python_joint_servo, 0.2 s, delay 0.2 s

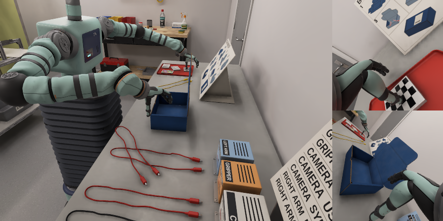R joints 22 82 -17 109 118 -49 -16, 476 -317 151, 18 19 -97, 67 69 26, 81, tips 13 -11 103, 17 89 104, 4 90 105. L joints 47 73 -57 59 100 -29 5, 590 549 32, 16 1 -99, -98 -8 -16, 65, tips 12 -1 105, 18 -79 105, 3 -79 106. Torso joints 270. Base. Camera 588 -986 532, -11 86 -50, 99 13 1
right.servo_j([0.381, 1.427, -0.301, 1.894, 2.051, -0.857, -0.275])
right.gripper.move(0.081)
right.move_thumb(0.013, -0.011, 0.103)
right.move_index(0.017, 0.089, 0.104)
right.move_middle(0.004, 0.090, 0.105)
left.servo_j([0.821, 1.276, -0.988, 1.038, 1.747, -0.498, 0.081])
left.gripper.move(0.065)
left.move_thumb(0.012, -0.001, 0.105)
left.move_index(0.018, -0.079, 0.105)
left.move_middle(0.003, -0.079, 0.106)
torso.move(0.270)
base.move(0.000, 0.000, 0.000)

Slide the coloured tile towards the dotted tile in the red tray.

right.servo_j([0.384, 1.427, -0.302, 1.894, 2.050, -0.858, -0.273])
right.move_thumb(0.012, -0.011, 0.103)
left.servo_j([0.790, 1.321, -0.999, 1.111, 1.708, -0.463, 0.132])
left.gripper.move(0.068)
left.move_thumb(0.013, 0.000, 0.105)
